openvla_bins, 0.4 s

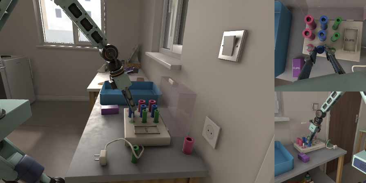R -29 69 744, 31 81 49, 44 33 -83, 31. Base. Camera 415, 5 -94 -32

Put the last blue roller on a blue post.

128 128 128 129 128 128 84 128 128 128
